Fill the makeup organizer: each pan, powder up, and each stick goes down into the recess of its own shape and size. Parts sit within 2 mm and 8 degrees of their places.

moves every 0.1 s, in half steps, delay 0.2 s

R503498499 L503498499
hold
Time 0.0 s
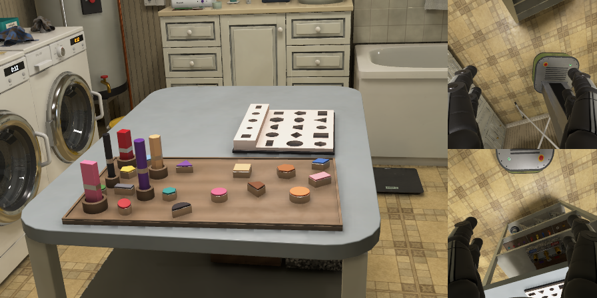C521 R639566496500600500445500417126t518426647i518574647m482574647r482426647e713523490 L591566408500600500555500583126t518574647i518426647m482426647r482574647e665527407

Re500498500 Le496514500
hold
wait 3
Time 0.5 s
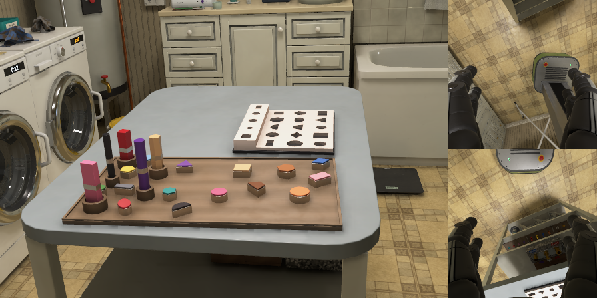C521 R639566496500600500445500417126t518426647i518574647m482574647r482426647e713523490 L592566408500600500555500583126t518574647i518426647m482426647r482574647e665528407

hold
B499503496
B498508489
B496515481
B494521473
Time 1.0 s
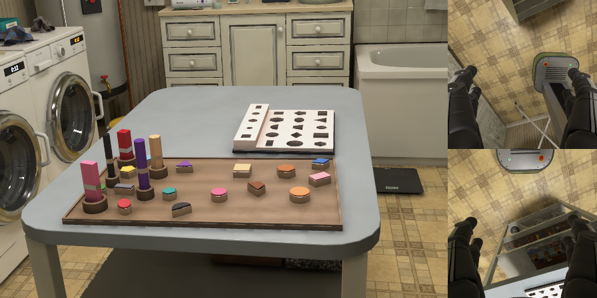C521 R639566496500600500444500417126t518426647i518574647m482574647r482426647e713523490 L591566408500600500556500583126t518574647i518426647m482426647r482574647e664528406

B492527465
B491533457
B490539450
B490544443
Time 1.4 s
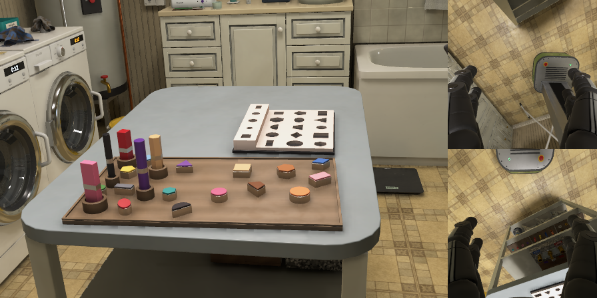C521 R641566493500600500437500422126t518426647i518574647m482574647r482426647e714523482 L586566410500600500563501578126t518574647i518426647m482426647r482574647e660528402

B489548438
B488553432
B487557427
R499500497 B486560423
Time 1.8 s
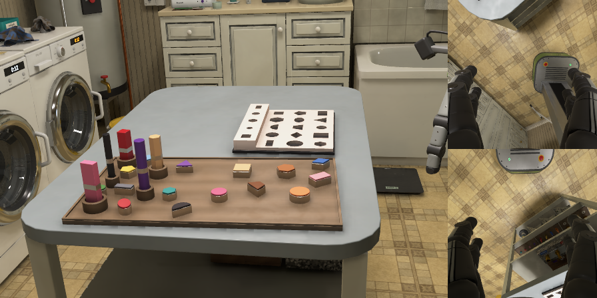C521 R645566487500600500425500434126t518426647i518574647m482574647r482426647e715523464 L576566414500600500575501566126t518574647i518426647m482426647r482574647e648528395

B486562420
B486565416
B486567414
B485567413
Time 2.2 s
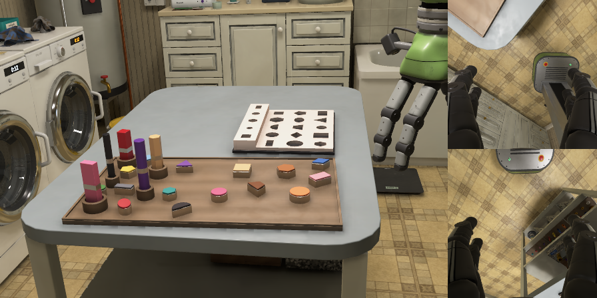C521 R648566478500600500412500452126t518426647i518574647m482574647r482426647e711523441 L565566422500600500588500548126t518574647i518426647m482426647r482574647e631528387

B485567413
B486568413
B486567414
B486565416
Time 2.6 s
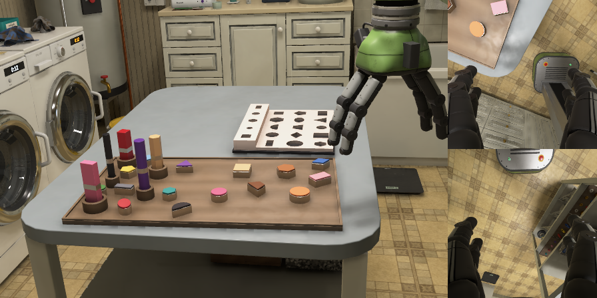C521 R648566467500600500403500476126t518426647i518574647m482574647r482426647e701523416 L554566434500600500597500524126t518574647i518426647m482426647r482574647e610528384

B486562419
B486560422
B487557427
B488553432
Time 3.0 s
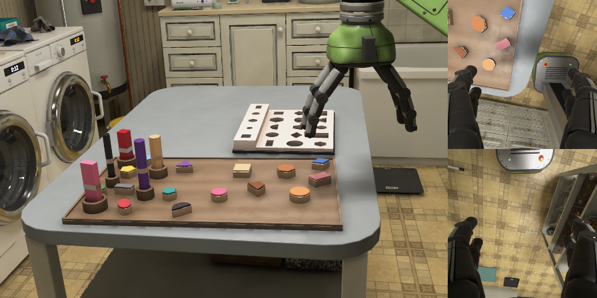C521 R646566457500600500400500499126t518426647i518574647m482574647r482426647e685523395 L547566447500600500600500500126t518574647i518426647m482426647r482574647e589528386

B489549437
B489544443
B490539449
B491533456
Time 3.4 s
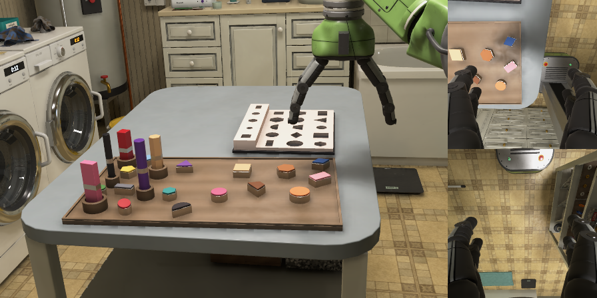C521 R643566450500600500402500519126t518426647i518574647m482574647r482426647e668523380 L543566459500600500598500481126t518574647i518426647m482426647r482574647e572528391

B493528464
B494522472
B496516479
B497509488
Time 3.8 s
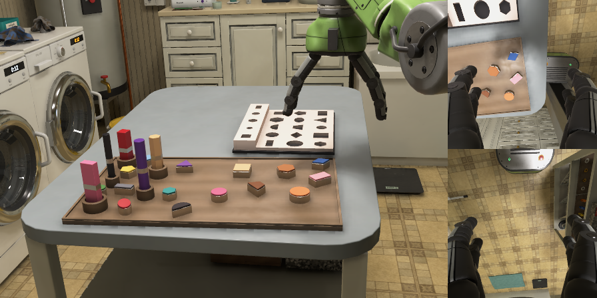C521 R640566446500600500405500530126t518426647i518574647m482574647r482426647e656523373 L543566467500600500595500469126t518574647i518426647m482426647r482574647e562528396

hold
hold
hold
hold
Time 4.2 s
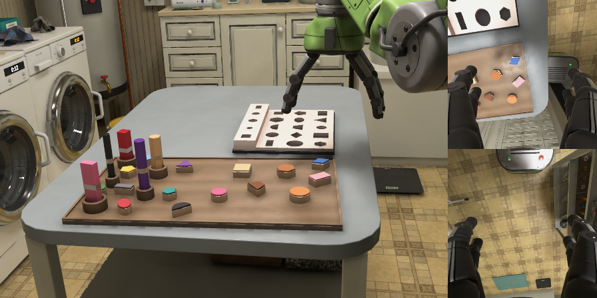C521 R640566445500600500406500533126t518426647i518574647m482574647r482426647e652523371 L543566469500600500594500467126t518574647i518426647m482426647r482574647e559528398

hold
L486500515498512499500t500499500i500501500m500501500r500499500
L473500533496528500500t500493500i500507500m500507500r500493500e488492544
L458504559493548503500t500488500i500512500m500512500r500488500e480488572
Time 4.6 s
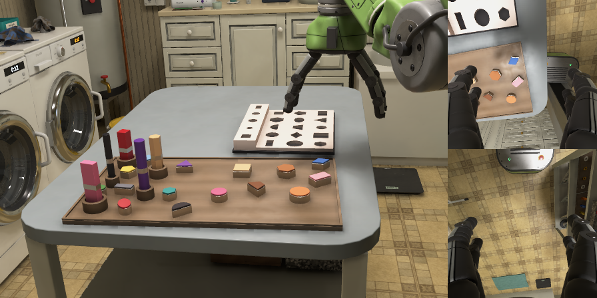C521 R640566445500600500406500533126t518426647i518574647m482574647r482426647e652523371 L543566469500600500594500467126t518574647i518426647m482426647r482574647e559528398

L443508576493564508500t500489500i500511500m500511500r500489500e474486587
L433508577492574509500t500491500i500511500m500511500r500489500e473484584
L429506560494576510500t500494500i500511500m500511500r500489500e475490565
Re500500500 L431504522497570510500t500495500i500511500m500511500r500489500e483508529
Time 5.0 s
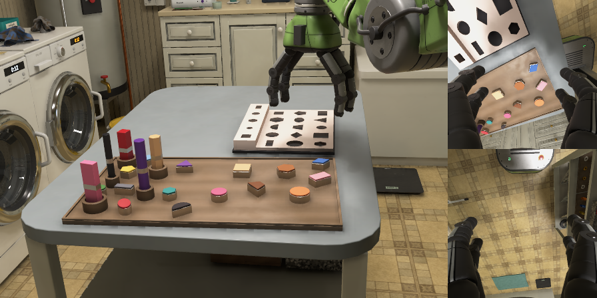C521 R640566445500600500406500533126t518426647i518574647m482574647r482426647e652523371 L533567482496600495575499434107t518561647i518439647m482439647r482561647e556526411

L430504481498564511500t500495500i500511500m500511500r500489500
L425508446500564512500t500494500i500511500m500511500r500489500
L418518427500566512500t500492500i500511500m500511500r500489500
L425528430498564511500t500491500i500512500m500512500r500488500
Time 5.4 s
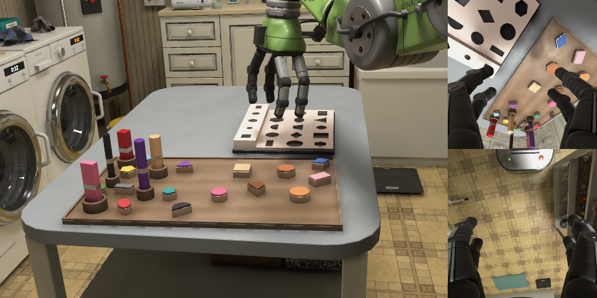C521 R640566445500600500406500533126t518426647i518574647m482574647r482426647e652523371 L518569485487599495535500406086t518554647i518452647m482452647r482548647e551527419

L440532441498558511500t500491500i500512500m500512500r500488500
L461534460499542509500t500491500i500512500m500512500r500488500
L479528476500526507500t500492500i500505500m500505500r500495500
L493516489500514504500t500489500i500506500m500506500r500494500
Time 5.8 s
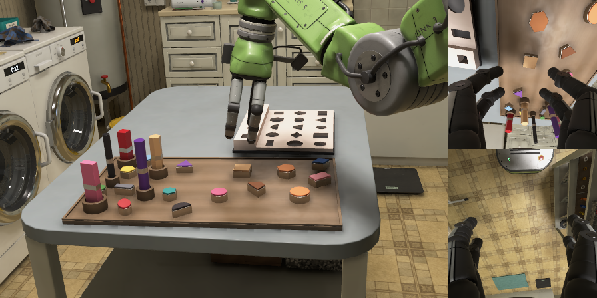C521 R640566444500600500406500533126t518426647i518574647m482574647r482426647e652523371 L503575472480598502492500400061t518543647i518466647m482466647r482534647e551537408

Lt500488500
Lt500497499i500508498m500508498r500492498
Lt500489497i500518495m500518495r500482495
Lt500498500i500502500m500502500r500498500
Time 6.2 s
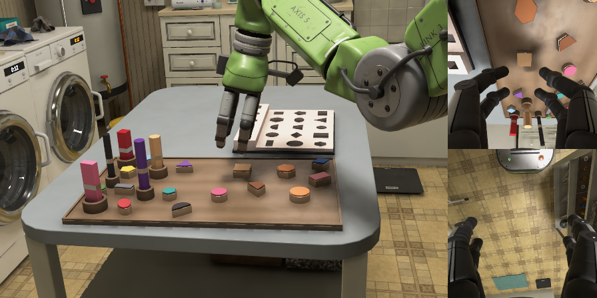C521 R640566445500600500406500533126t518426647i518574647m482574647r482426647e652523371 L501578470478597503483500401041t518530647i518473647m482473647r482527647e553541405

Lt500491498i500507498m500507498r500493498
L502498497t500502501i500490502m500490502r500510502
Lt500502501
Li500492502m500492502r500508502
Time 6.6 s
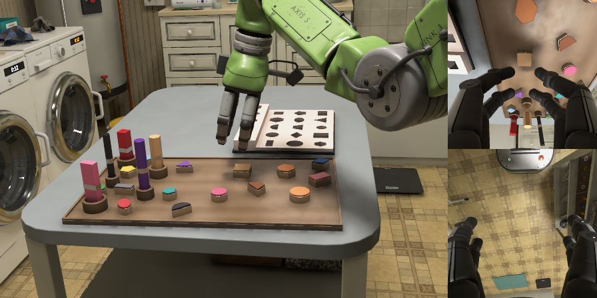C521 R640566445500600500406500533126t518426647i518574647m482574647r482426647e652523371 L501578470478597503483500401025t518523645i518482645m482482645r482518645e553541405

L500498496
hold
hold
L495520497502498501500e502494492
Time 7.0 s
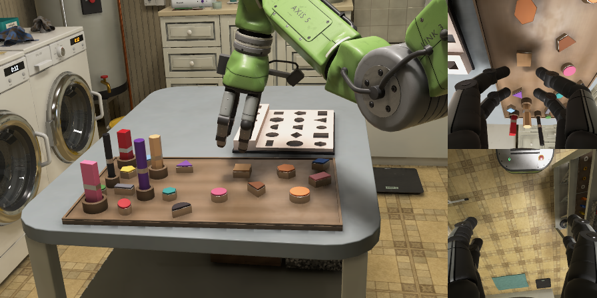C521 R640566445500600500406500533126t518426647i518574647m482574647r482426647e652523371 L501578470478597503483500401037t518527647i518474647m482474647r482526647e553541405

L490542494
L491548495500498500500
L498540496
L499526497
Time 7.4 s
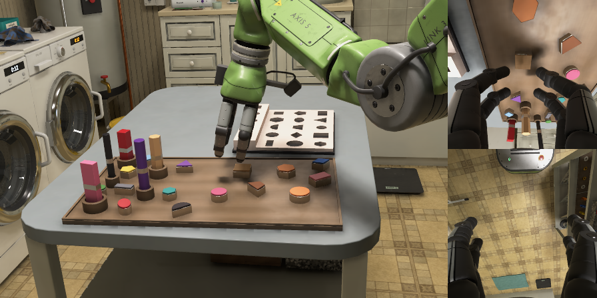C521 R640566445500600500406500533126t518426647i518574647m482574647r482426647e652522371 L500584469478597503485500401037t518527647i518474647m482474647r482526647e553540404

L502516497
L502510497
L502506497
L501502498
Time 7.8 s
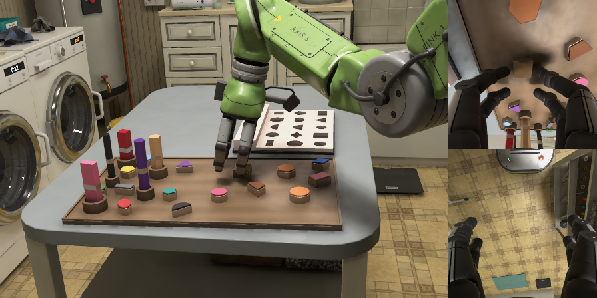C521 R640566445500600500406500533126t518426647i518574647m482574647r482426647e652522371 L500589470478597503485500401037t518527647i518474647m482474647r482526647e553542403

hold
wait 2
Lt500494500i500506500m500506500r500494500
Lt500489500i500510500m500510500r500490500
Lt500496499i500506499m500506499r500494499
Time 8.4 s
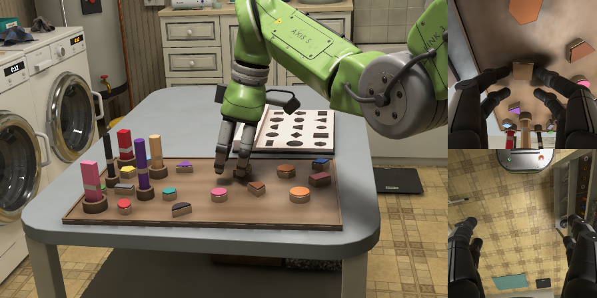C521 R640566445500600500406500533126t518426647i518574647m482574647r482426647e652522371 L500590470478597503485500401036t518526647i518474647m482474647r482526647e554542403

Lt500499500i500501500m500501500r500499500
Lt500498499i500502499m500501500r500499500
Lt500494499i500506499m500505499r500495499
Lt500492498i500509498m500508498r500492498
Li500509497
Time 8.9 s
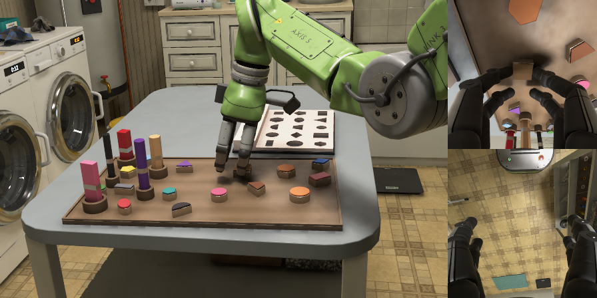C521 R640566445500600500406500533126t518426647i518574647m482574647r482426647e652522371 L500590470478597503485500401027t518521647i518478647m482481646r482519646e554542403

L501490498t500494498i500510497
L504472500502504501500i500509497
L513458513502516501500
L531452530500532500500
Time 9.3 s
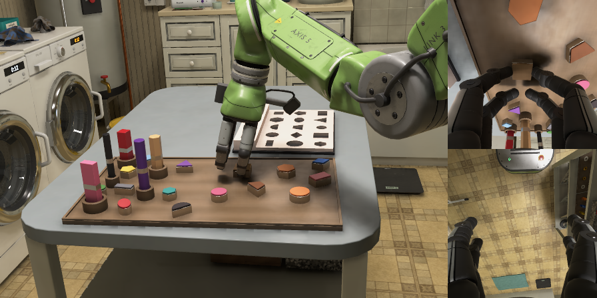C521 R640566445500600500406500533126t518426647i518574647m482574647r482426647e652522371 L500589470478597503485500401025t518520647i518479647m482488645r482512645e554542403

L548458548500552500500
L564472564500568500500
L574484572501576498500
L577492574501580498500
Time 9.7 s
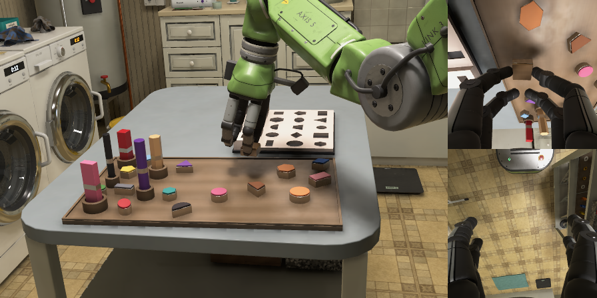C521 R640566445500600500406500533126t518426647i518574647m482574647r482426647e652522371 L505581476479597509464500407025t518520647i518479647m482488645r482512645e554540405

L578496572500580500500
L580498573500580500500
L579500571501578498500
L578504568501578498500
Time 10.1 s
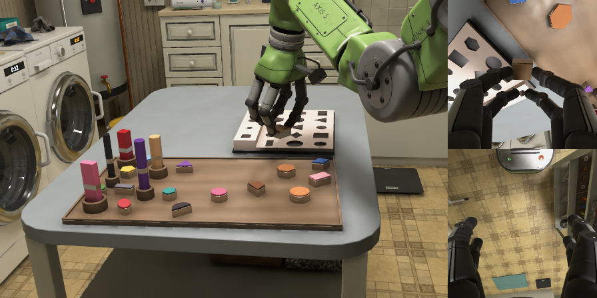C521 R640566445500600500406500533126t518426647i518574647m482574647r482426647e652522371 L521579492486597518419500441025t518520647i518479647m482488645r482512645e554540410

L571508561501572498500
L561512550503562499500
L546516537503546499500
L531520523501530498500
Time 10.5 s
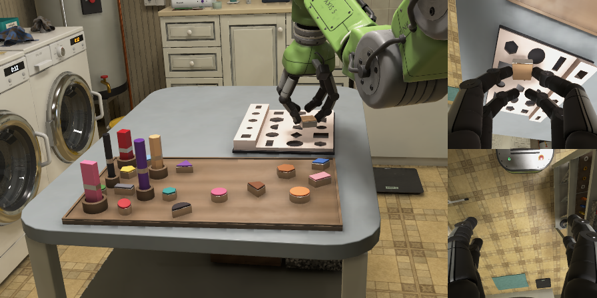C521 R640566445500600500406500533126t518426647i518574647m482574647r482426647e652522371 L536580505497598522401500486025t518520647i518479647m482488645r482512645e555539420

L517516510501516498500
L508508502
hold
hold
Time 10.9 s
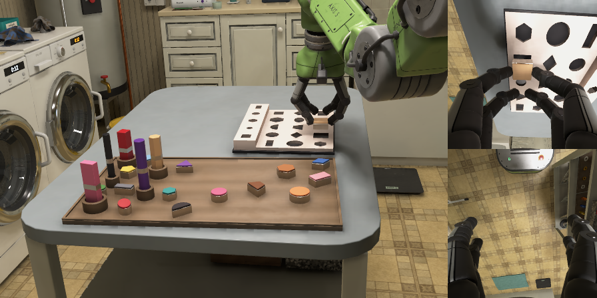C521 R640566445500600500406500533126t518426647i518574647m482574647r482426647e652522371 L544584512504598522401500516025t518520647i518479647m482488645r482512645e555539424

hold
L499510502486500503500
L500522504474502505500
L501520505478502506500
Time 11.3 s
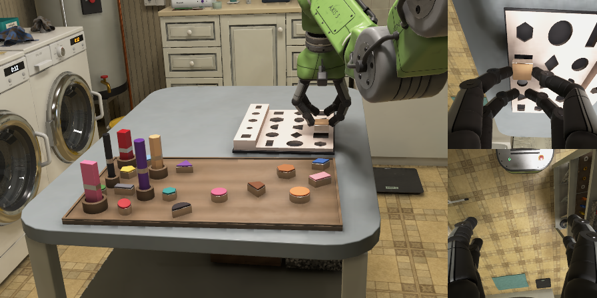C521 R640566445500600500406500533126t518426647i518574647m482574647r482426647e652522371 L545585513504598522401500517025t518520647i518479647m482488645r482512645e555539424

L500512500489500503500
L500504500
L502500501
L501498498507500500500
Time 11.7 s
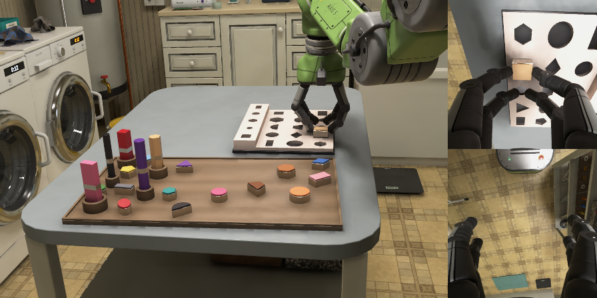C521 R640566445500600500406500533126t518426647i518574647m482574647r482426647e652522371 L545589514502600508402500518025t518520647i518479647m482488645r482512645e555535432

L501498494515500498500
L501498491521500496500
L499498490521500496500
hold
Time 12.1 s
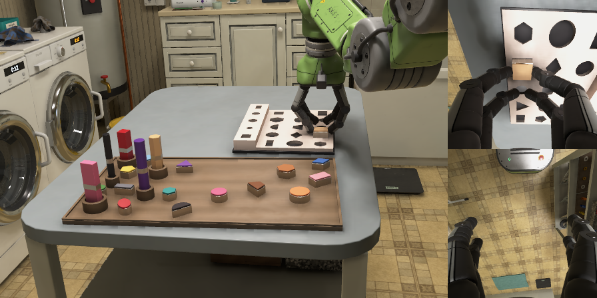C521 R640566445500600500406500533126t518426647i518574647m482574647r482426647e652522371 L545589513503599515402500518025t518520647i518479647m482488645r482512645e555537429

hold
hold
hold
Lt500497499i500505499
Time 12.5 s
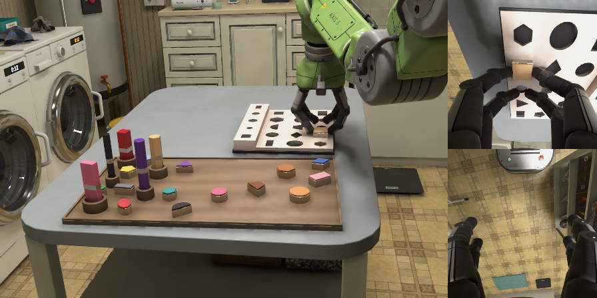C521 R640566444500600500406500533126t518426647i518574647m482574647r482426647e652522371 L545589513504597522402500518025t518520647i518479647m482488645r482512645e555540424

Lt499500500i500501500
Lt500501500i500499500m500499500r500501500
Lt500502500i500498500m500498500r500502500
Lt500502500i500498500m500497500r500503500
Lt500503500i500497500m500496500r500504500
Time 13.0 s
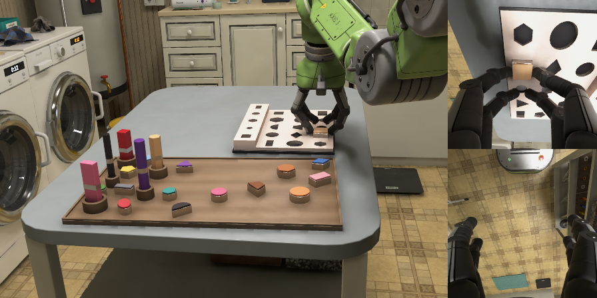C521 R640566445500600500406500533126t518426647i518574647m482574647r482426647e652522371 L545589513504597522402500518027t518521647i518478647m482488645r482512645e555540424

Lt500503500i500497500m500491501r500509501
Lm500491502r500509502
Li500499500m500493502r500508502
Lm500496501
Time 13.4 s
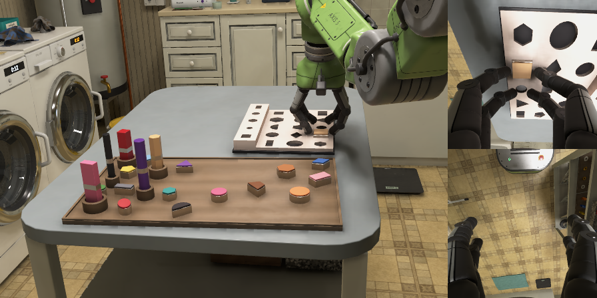C521 R640566445500600500406500533126t518426647i518574647m482574647r482426647e652522371 L545589513504597522402500518033t518524647i518475647m482483645r482517645e555540424

hold
Li500501500m500498500
hold
hold
L502488497
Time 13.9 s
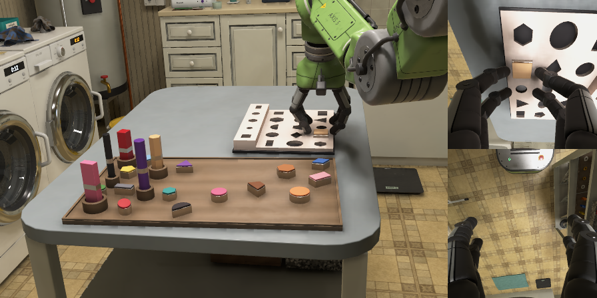C521 R640566445500600500406500533126t518426647i518574647m482574647r482426647e652522371 L545589513504597522402500518034t518525647i518475647m482475647r482524647e555540424

L501470494500502500500
L499454483503508499500
L497446463503516499500
L493452433503530499500
L490468403504544498500
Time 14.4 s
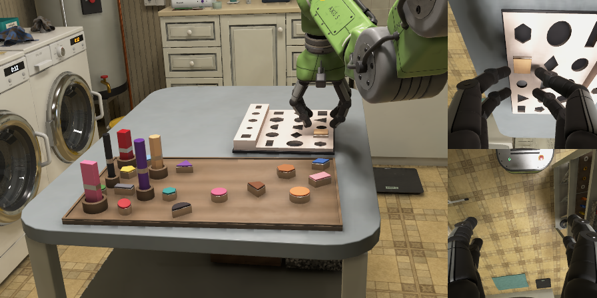C521 R640566445500600500406500533126t518426647i518574647m482574647r482426647e652522371 L545585512504597522402500519034t518525647i518475647m482475647r482524647e555539423

L488486383505554496500
L486496375505558496500
L485502372505560496500
L484508374502558497500
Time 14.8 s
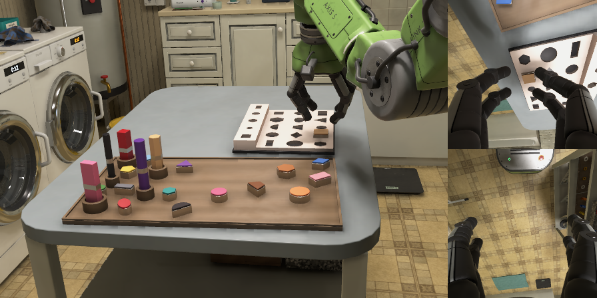C521 R640566445500600500406500533126t518426647i518574647m482574647r482426647e652522371 L543577494512596524411500547034t518525647i518475647m482475647r482524647e556541409

L486514387502554497500
L489520402502546497500
L490524427500534496500
L494526452499522497500
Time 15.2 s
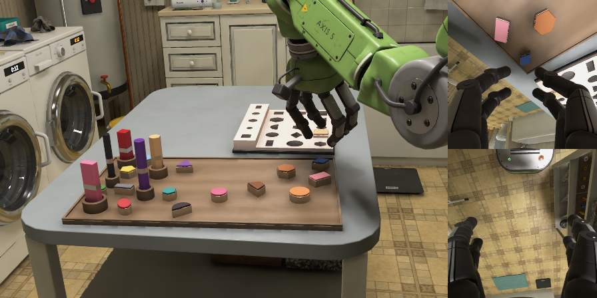C521 R640566444500600500406500533126t518426647i518574647m482574647r482426647e652522371 L540578469523595520437499578034t518525647i518475647m482475647r482524647e560542392

L498522473498512499500
hold
hold
L501500498
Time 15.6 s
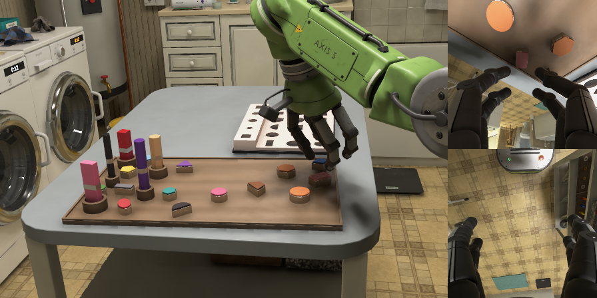C521 R640566445500600500406500533126t518426647i518574647m482574647r482426647e652522371 L539583458528594516452499588034t518525647i518475647m482475647r482524647e564543387

hold
L501506498t500498499i500503499m500501499r500498499
L500514500t500494498i500508498m500507498r500493498
L501518498t500497500i500502500m500502500r500498500
